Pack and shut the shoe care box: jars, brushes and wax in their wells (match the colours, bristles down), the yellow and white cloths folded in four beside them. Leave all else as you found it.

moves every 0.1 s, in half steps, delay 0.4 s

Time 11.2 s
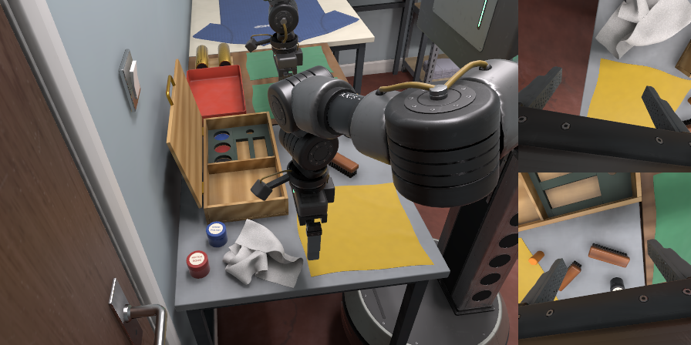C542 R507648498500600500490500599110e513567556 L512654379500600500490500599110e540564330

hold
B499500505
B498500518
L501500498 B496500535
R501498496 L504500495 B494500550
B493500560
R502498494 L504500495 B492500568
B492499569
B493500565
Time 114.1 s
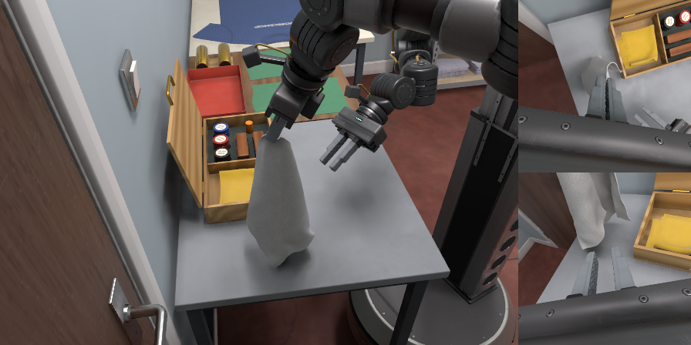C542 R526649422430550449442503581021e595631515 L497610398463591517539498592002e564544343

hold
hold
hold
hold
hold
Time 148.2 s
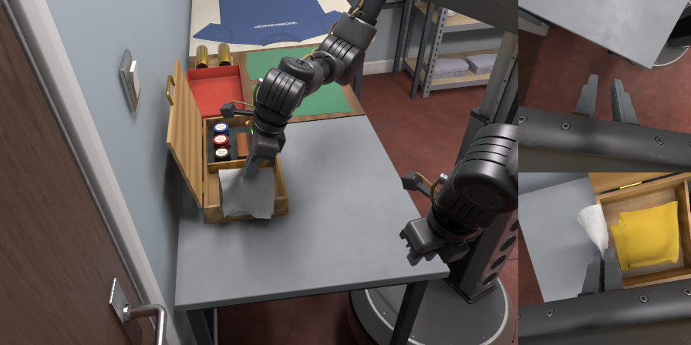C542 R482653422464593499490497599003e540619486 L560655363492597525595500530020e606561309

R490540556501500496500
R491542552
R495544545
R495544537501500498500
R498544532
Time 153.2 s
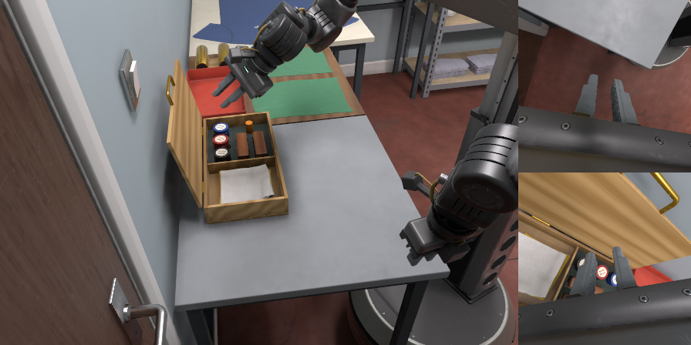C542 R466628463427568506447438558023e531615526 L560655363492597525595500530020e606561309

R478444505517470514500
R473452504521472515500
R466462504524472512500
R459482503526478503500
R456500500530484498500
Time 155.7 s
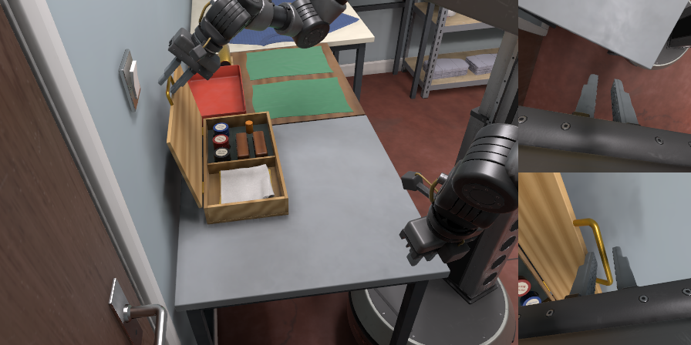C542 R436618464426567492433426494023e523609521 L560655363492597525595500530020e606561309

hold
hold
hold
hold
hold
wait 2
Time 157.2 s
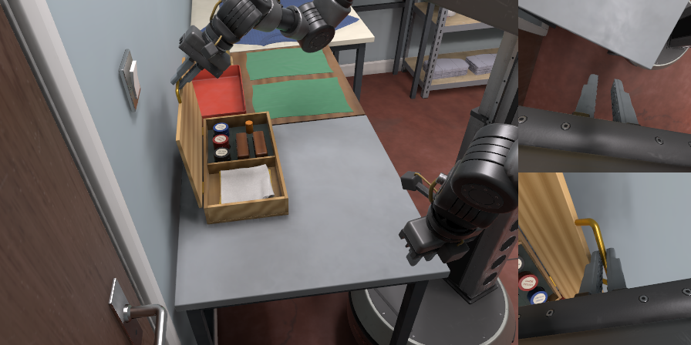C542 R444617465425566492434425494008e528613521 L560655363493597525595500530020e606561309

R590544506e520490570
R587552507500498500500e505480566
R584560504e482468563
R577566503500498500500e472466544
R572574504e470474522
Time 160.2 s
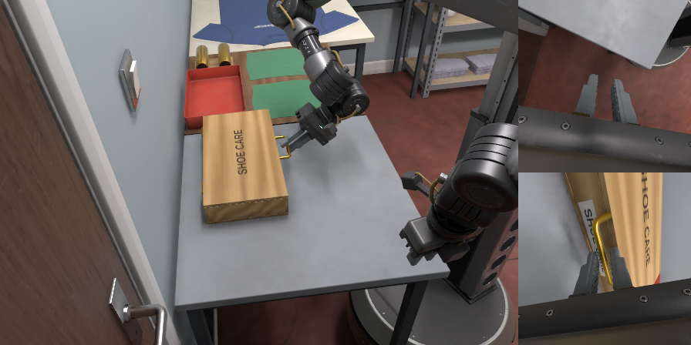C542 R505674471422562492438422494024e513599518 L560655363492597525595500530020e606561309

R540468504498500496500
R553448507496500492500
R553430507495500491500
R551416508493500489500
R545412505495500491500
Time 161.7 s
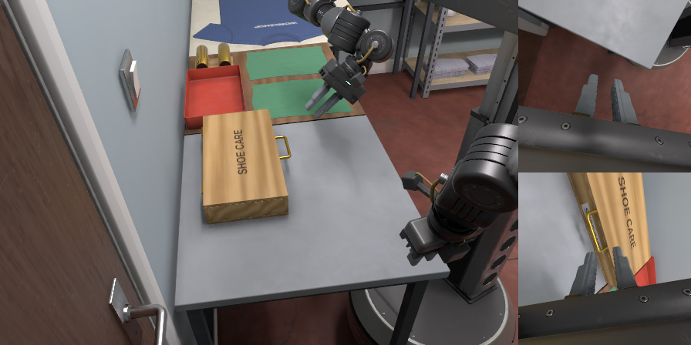C542 R522647473430570488429429498024e528604545 L560655363492597525595500530020e606561309

R500500500500500500540 L500500500500500500540
R500500500500500500540 L500500500500500500540
R500500500500500500528 L502500501500500500535
hold
hold
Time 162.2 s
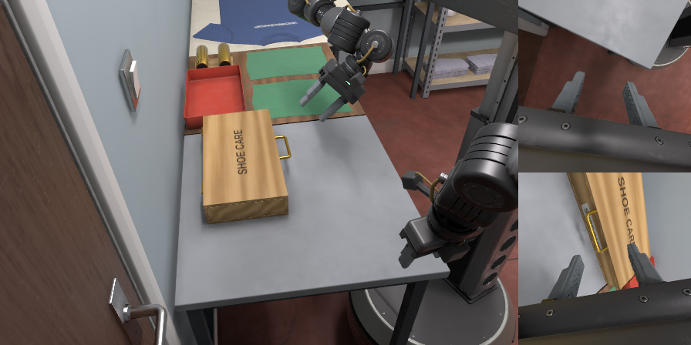C542 R522647473430570488429429498068e528604545 L560655363492597525595500530061e606561309

hold
hold
hold
R502500501
hold
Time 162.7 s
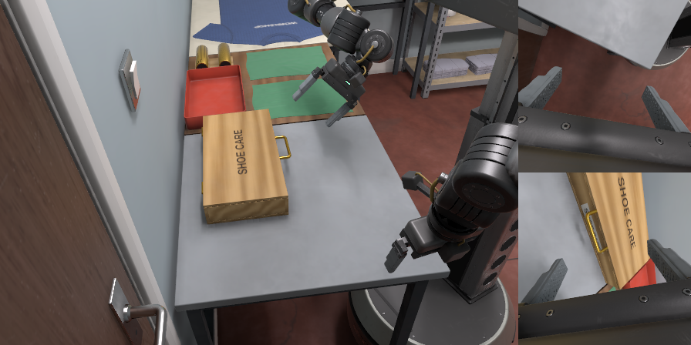C542 R522647473430570488429429498110e528604545 L560655363492597525595500530110e606561309

hold
R500500500
hold
hold
hold
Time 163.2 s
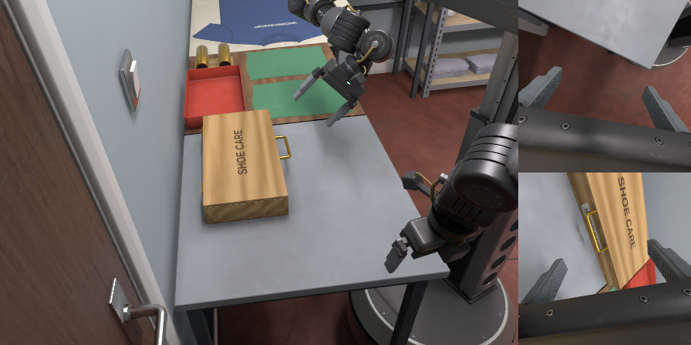C542 R522647473430570488429429498110e528604546 L560655363492597525595500530110e606561309

hold
hold
hold
hold
hold
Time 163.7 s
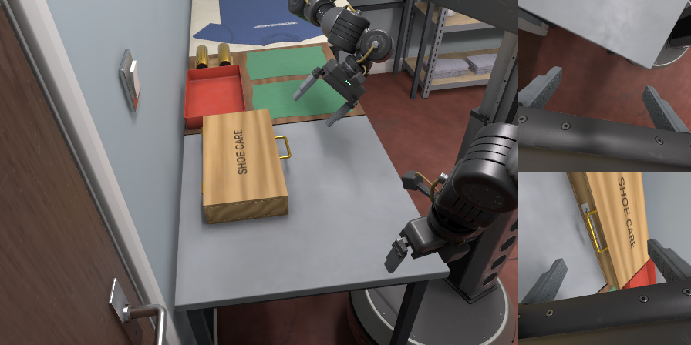C542 R522647473430570488429429498110e528604546 L560655363492597525595500530110e606561309

done
